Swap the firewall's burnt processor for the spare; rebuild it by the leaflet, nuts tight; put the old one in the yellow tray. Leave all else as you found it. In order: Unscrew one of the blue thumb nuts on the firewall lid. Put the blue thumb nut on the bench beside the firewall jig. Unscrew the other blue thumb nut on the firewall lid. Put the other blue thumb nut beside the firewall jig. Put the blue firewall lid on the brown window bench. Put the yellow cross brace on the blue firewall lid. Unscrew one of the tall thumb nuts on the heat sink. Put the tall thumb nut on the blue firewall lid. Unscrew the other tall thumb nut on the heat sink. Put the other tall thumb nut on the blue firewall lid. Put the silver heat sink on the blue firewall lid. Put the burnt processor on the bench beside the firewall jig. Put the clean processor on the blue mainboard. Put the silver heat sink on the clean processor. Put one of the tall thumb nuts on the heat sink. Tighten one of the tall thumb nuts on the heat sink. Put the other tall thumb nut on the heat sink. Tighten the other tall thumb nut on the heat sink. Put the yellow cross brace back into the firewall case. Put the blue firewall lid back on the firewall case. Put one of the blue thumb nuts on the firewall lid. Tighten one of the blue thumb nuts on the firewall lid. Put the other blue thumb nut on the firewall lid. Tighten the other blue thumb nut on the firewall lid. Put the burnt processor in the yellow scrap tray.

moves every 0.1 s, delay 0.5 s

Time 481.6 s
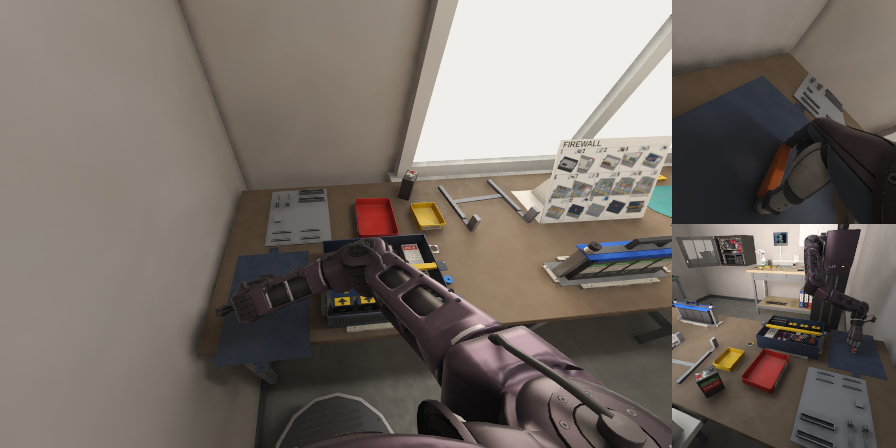C548 R452663323500600501492499600047t513498605i513578607m505536557r492533552l482534547e517593304 E488548

R499491500m500501498r500501499l500501498
R500486499e501488507
R500483499e499482510
R500486500t500522501r500501499e499484508
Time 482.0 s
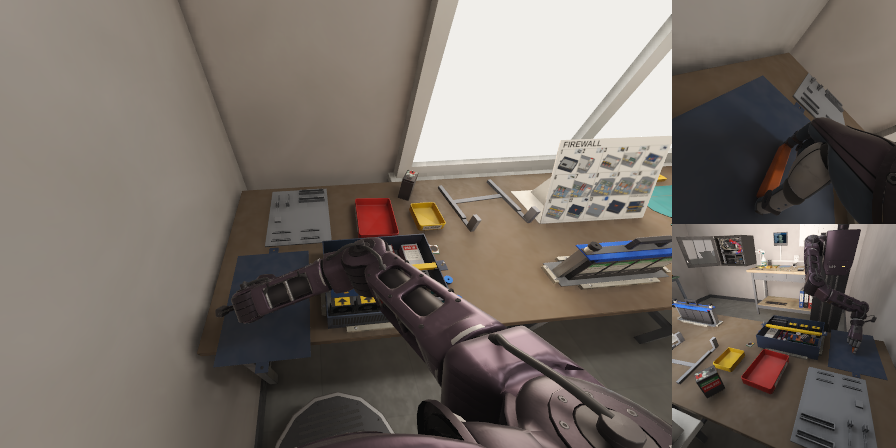C548 R452662322500600501492499600047t513498605i513578607m505537555r492534549l482534545e517593304 E488548

Rt500524501i501486501
hold
hold
hold
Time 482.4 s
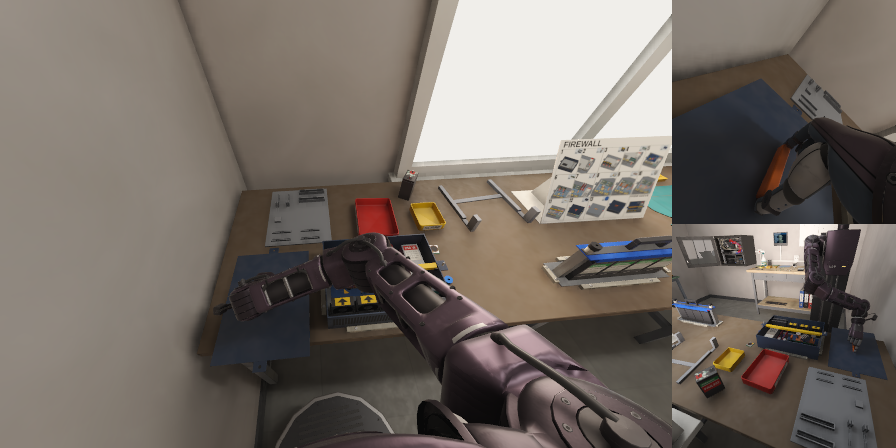C548 R452658323500600500491500600047t513498605i513577607m505538553r492534548l482535543e517589307 E488548

R500503498
R500509498e501511495
R500512498e502515493
R500511499t500522501r500501499e502513493
R500506499
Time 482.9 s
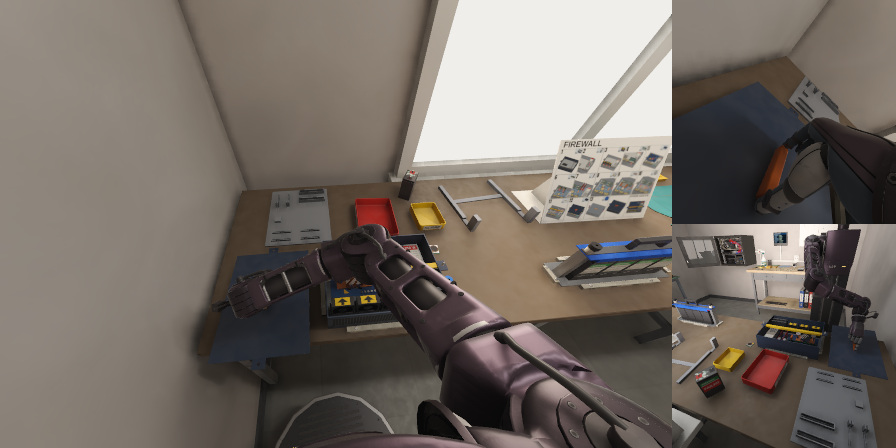C548 R452657323500600500492500600046t513498605i513576607m505538553r492535547l482535543e517587307 E488548

R500504499499499500500
Rt501524500
hold
R499499500500500500500t501522501
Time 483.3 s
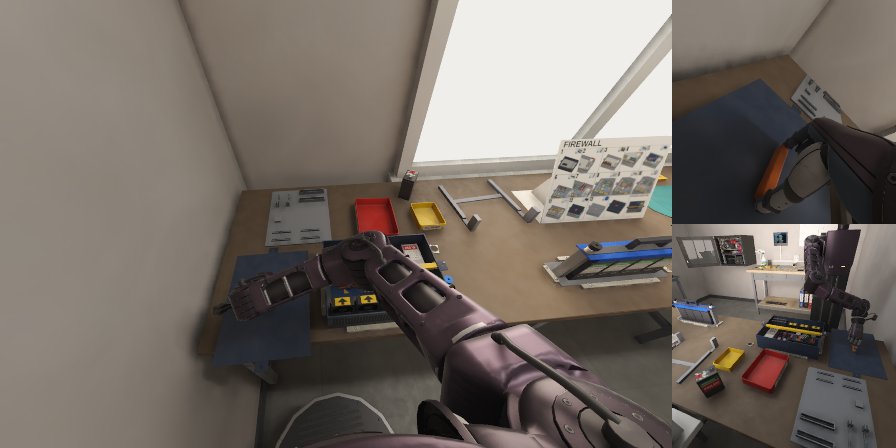C548 R452661323500600501492499600046t513498605i513576607m505538553r492535547l482535543e517592305 E488548

hold
hold
Rt501524500i500487501
hold
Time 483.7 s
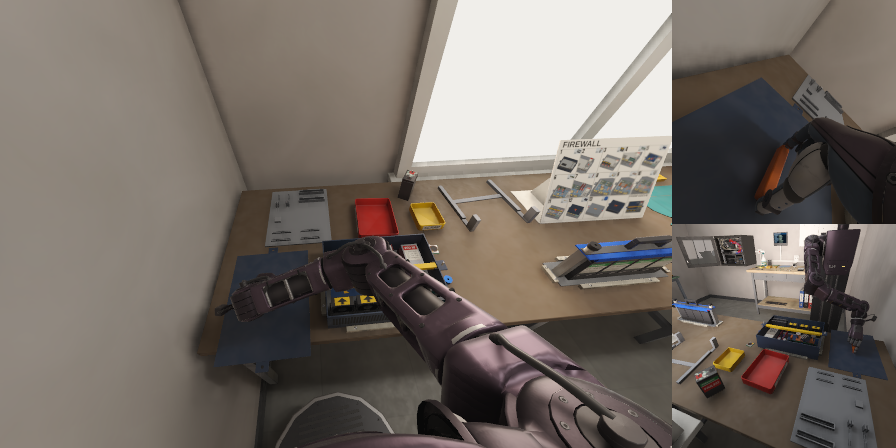C548 R451661323500600501491499600046t512498605i513577607m505538553r492536547l482535543e517593305 E488548

R500498499
Rt501522501
R500499500500500500500
hold
R500498499t501523500
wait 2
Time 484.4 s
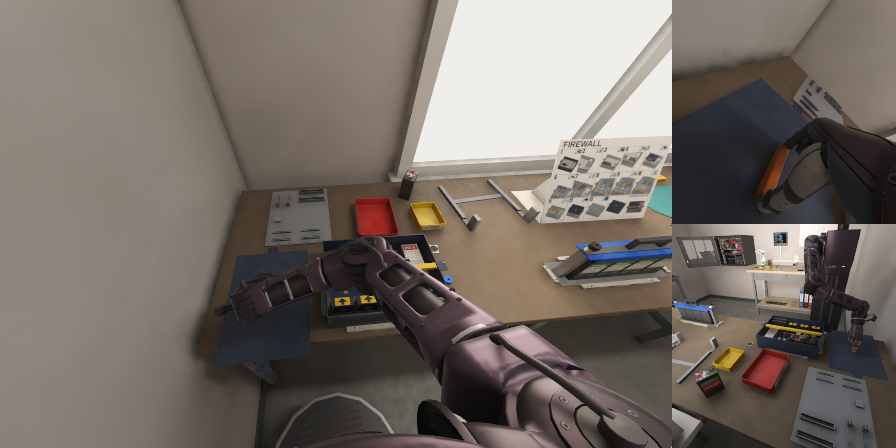C548 R452661323500600501491499600045t513499605i513577607m505538553r492536547l482535543e517592305 E488548

hold
R500500499t501519501i500488501
Rt500508501i500495501
Rt500499500i500501500
Rt500498500i500502500
hold
Ri500501500
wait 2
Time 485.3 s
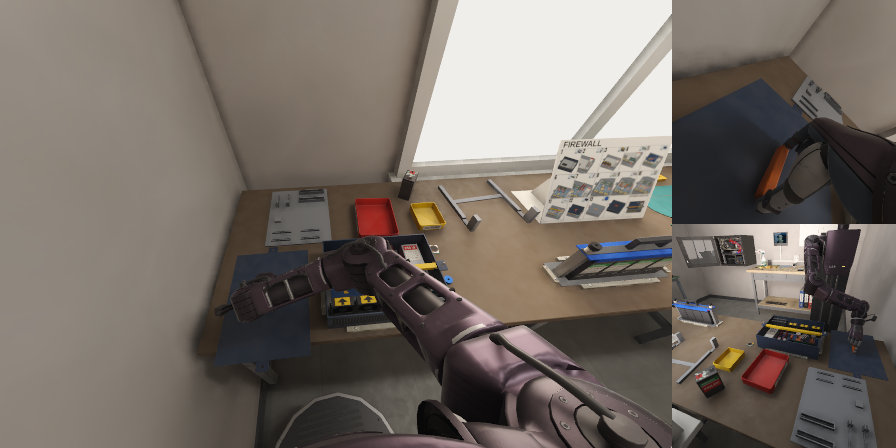C548 R452661323500600502491498600047t513498605i512577607m505538553r492536547l482535543e517592305 E488548

R500497498
R501494498499500500500
R501490499
R500488500499501499500e500491505
R500491500t500497499i500502499m500499504r500499503l500499503e499492504
Ri500504499m500499506
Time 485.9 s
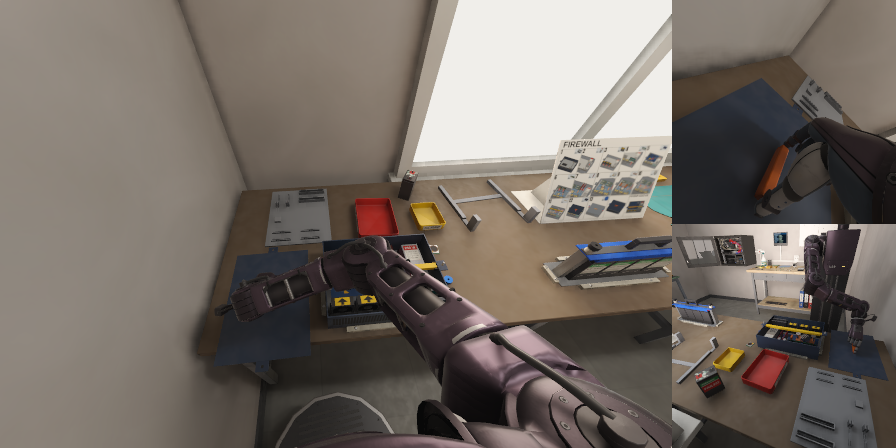C548 R452661323500600501491499600050t512496605i512579607m505538553r492536547l482535543e518592305 E488548

Rt500497499i500506498m500499506r500498506l501499505
Rm500500505l500500503
R499501499t500498500i500504499r500500503l500500502
R499507499500499500500i500504499m500500502r500500502l500500501e497499499
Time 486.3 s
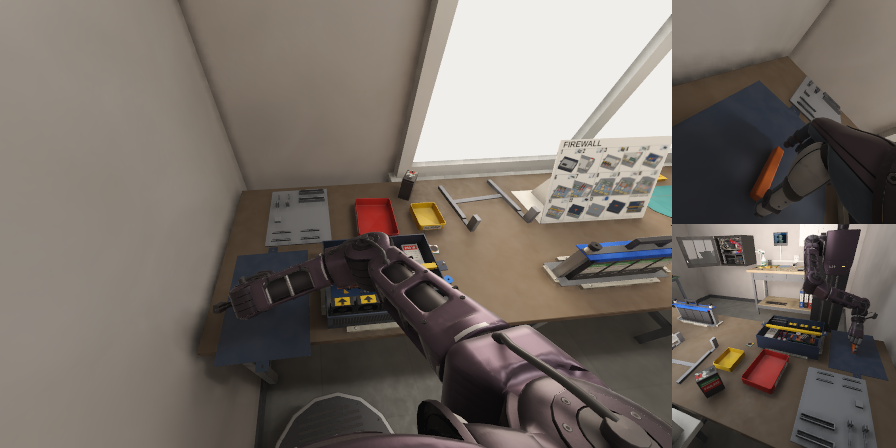C548 R452657323500600500491500600050t512496605i512580607m505537553r492536547l482535543e518590307 E488548

R499513499i500504499l500500501e496502498
R499514499m500500501r500500502l500500501e498508495
R499512498500499500500l501499502
R499507499
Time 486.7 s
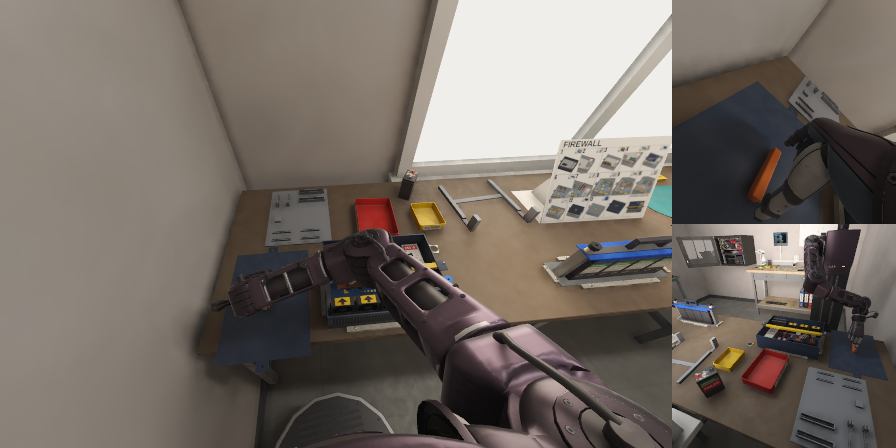C548 R452656323500600500492500600054t512493604i512582606m505536560r492534553l482534548e518589307 E488548

hold
hold
hold
Rt500507501i500495501
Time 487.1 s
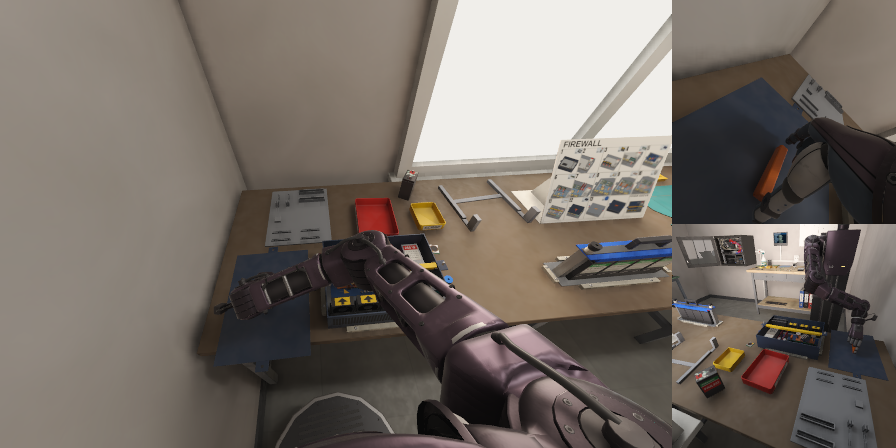C548 R452661323501600500491500600057t512492604i512586605m505536562r492534555l482534549e517592305 E488548

hold
Rt500506500i500495500
Rt500504500i500496500
Rt500499500i500496500
Rt500505501i500496501
Rt500514501i500488501m500500498r500500498l500500498
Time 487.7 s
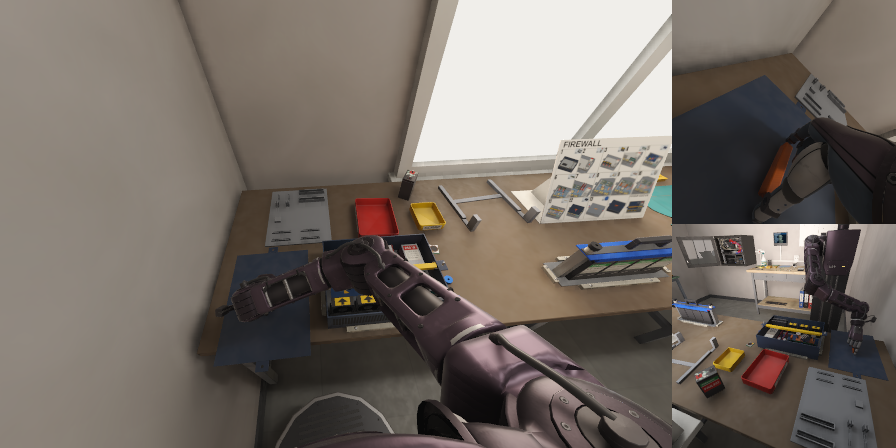C548 R452663323500600500490500599052t513495605i512583605m505536562r492534556l483533550e517592305 E488548

Rt501522500i501480500m500500497
Rt501522500i501479500r500500497
Ri502479500m500500497l501500498
Rr500500498
Rm500500497r500500498l500500498
Rt501522499r500500498l500500498
hold
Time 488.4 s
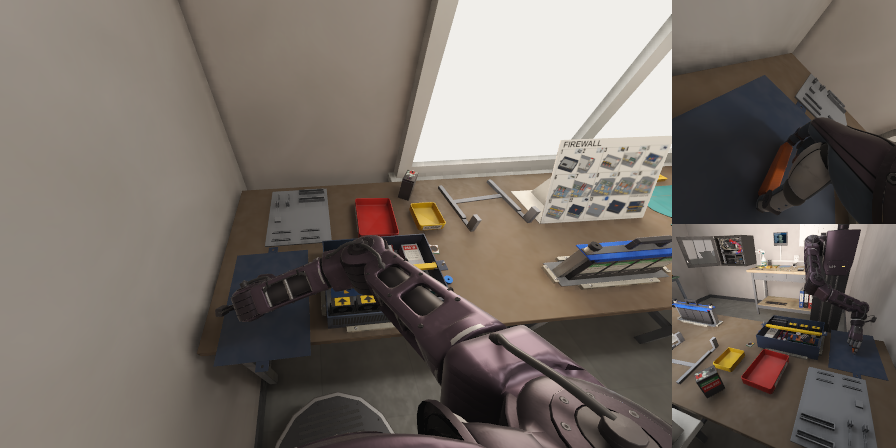C548 R452663323500600500490500599044t513500605i512577606m505536560r492534553l482533548e517592305 E488548

R499498499m500500498r499500498l500500498
R499495500
R499493500m500500498r500501498l500501499
R500489499
R500484498
R500484499i500478499m500501499r500501499l500501499e501488507
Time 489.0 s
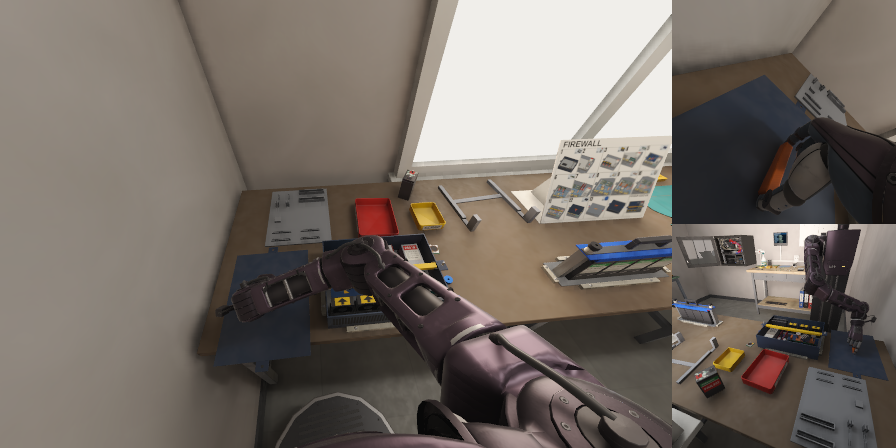C548 R452662323501600500490500599043t513501605i513578606m505536556r492534550l482533545e517592305 E488548

R500489499e499491505
Re499496502
hold
hold
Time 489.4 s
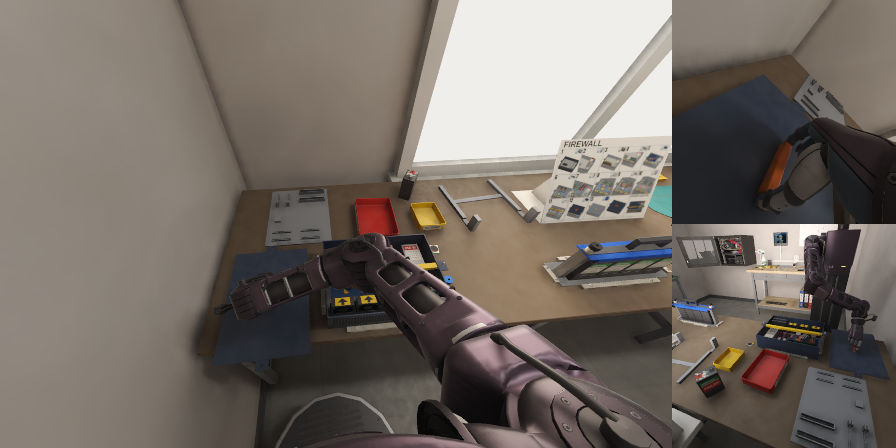C548 R452659322500600500490500599043t513501605i514578606m505536554r492535548l482534544e518590306 E488548

R500487499e499488505
R500473499e498474511
R500459500e496457516
R503453499500499500500e499448517
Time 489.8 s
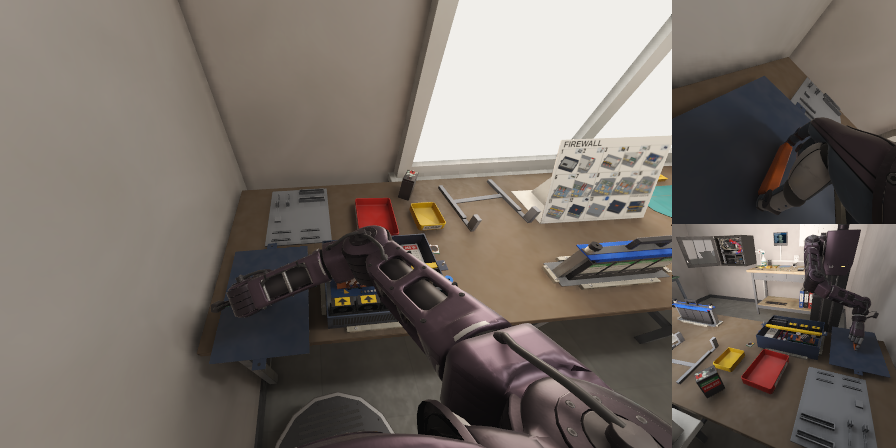C548 R452656322500600500490500599044t513501605i512577606m505537553r492536548l482534543e517588307 E488548

R513456500500493500500e513455516
R525466502500487500500e532466515
R533478504500483500500e543475513
R535488505500481500500e545482509
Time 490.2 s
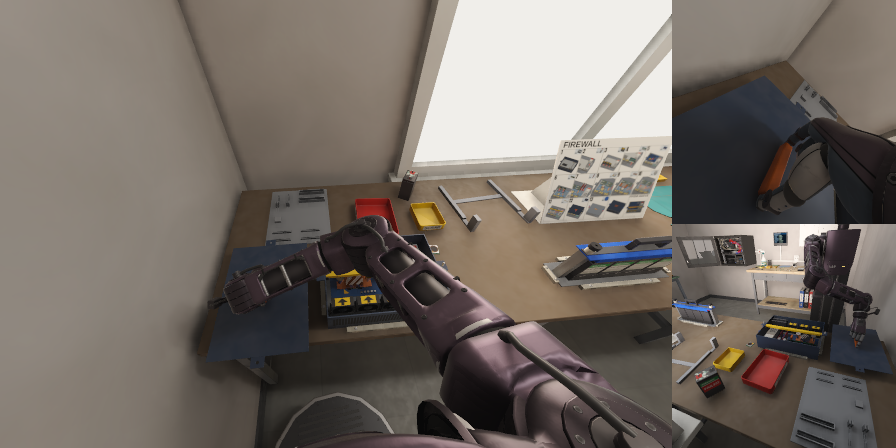C548 R452647323500600500490500599044t513501605i512577606m505537553r492536548l482534543e517579311 E488548

R535493504500481500500e548484506
R534493503499481500500e547485502
R534493503499481500500e548484499
R534494504500481500500e544484496
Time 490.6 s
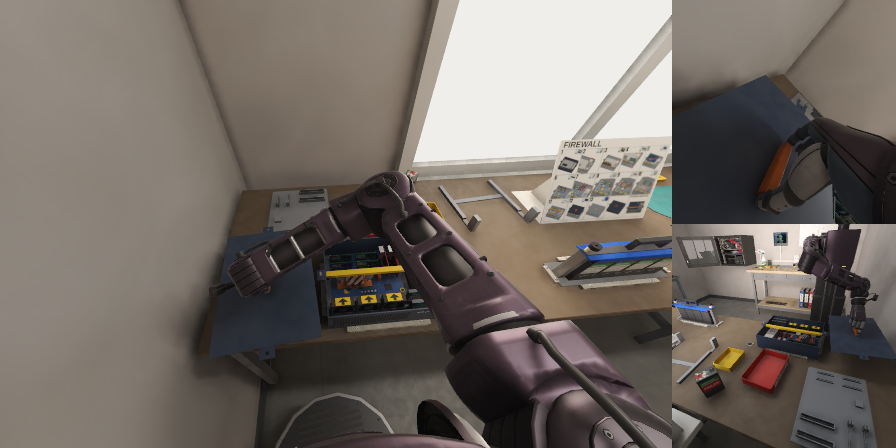C548 R460634324500600500474500597044t513500605i512577606m505537553r492536548l482534543e528563317 E488548

R534494504500481500500e544486493
R534495504500481500500e542485490
R534496504500482500500t499522500r499501499l500501500e540485488
R534498503500482499500
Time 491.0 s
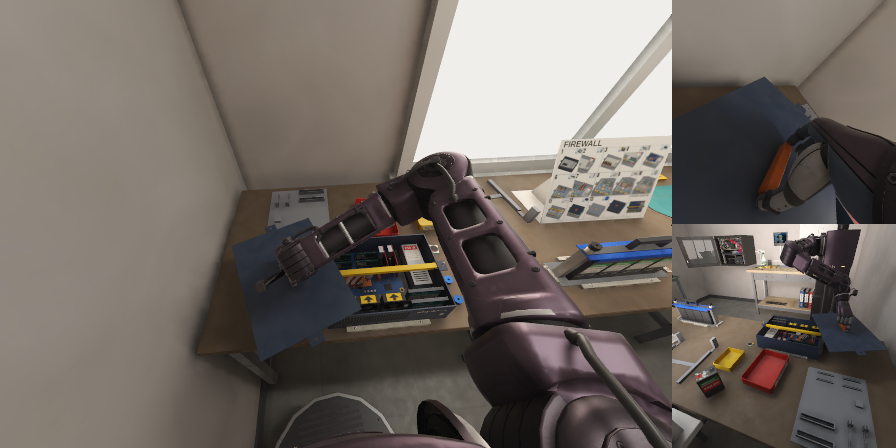C548 R475631326500600500448500586044t513500605i512577606m505537553r492536548l482534543e547557318 E488548

R534498504500481499500e538493484
R534499504500481499500e535496483
R534501503500481500500e524490486
R532501503500481500500e512479491
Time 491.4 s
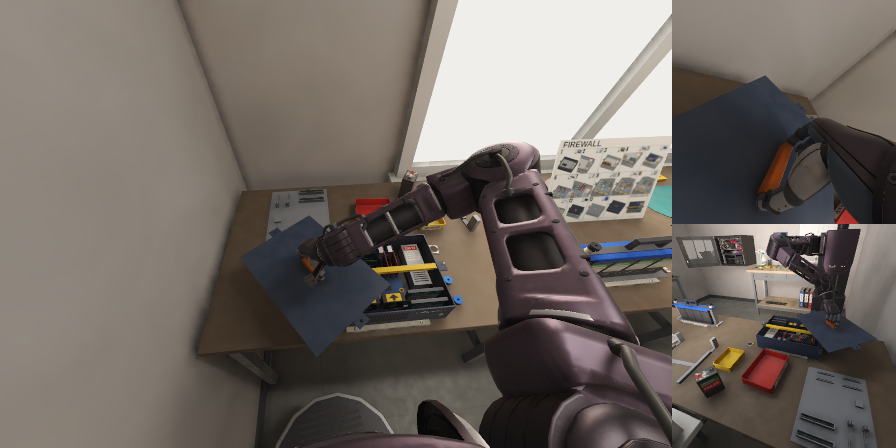C548 R490630328500600500427500568044t513500605i512577606m505537553r492536547l482535543e565551314 E488548

R524500503500485500500e499476497
R517500502500490500500e497484499
R514500502501492499500t502522500e505496496
R514500502501492499500e513508493
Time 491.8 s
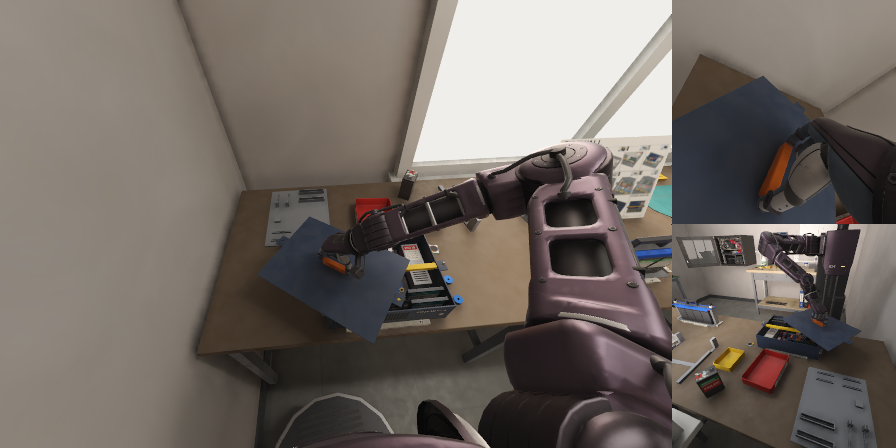C548 R504631330500600500411500546044t512500605i512577606m505537553r491536547l482535543e578548308 E488548

R518501500500490500500e525523486
R525502501500485500500e533536479
R531503502500482500500
R534503503500481500500
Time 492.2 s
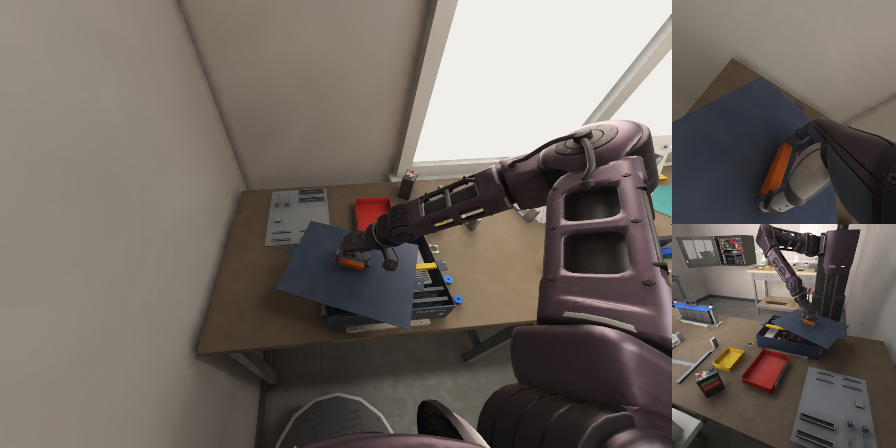C548 R514632331500600500405500530044t511500605i512577606m505537553r491536547l482535543e580542306 E488548

R529502502500483500500
R521504501500486500500
R513505501501491500500
R506503500
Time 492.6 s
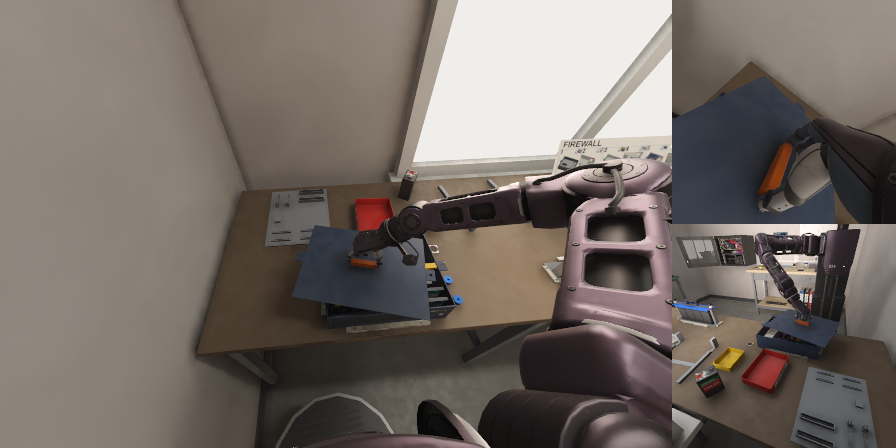C548 R524633333500600500401500511044t512500605i512577606m505537553r491536547l482535543e591554299 E488548

hold
hold
hold
hold
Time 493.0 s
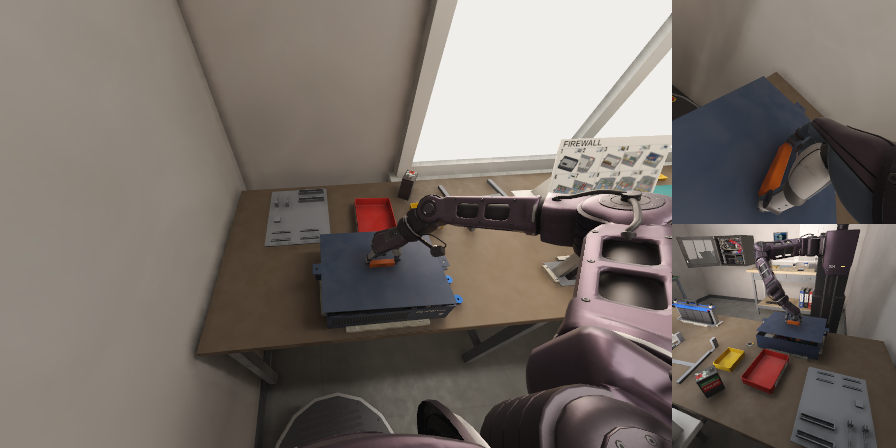C548 R534636334500600500400500491044t512500605i512577606m505537553r491536547l482535543e594559296 E488548

hold
hold
R498497498
hold
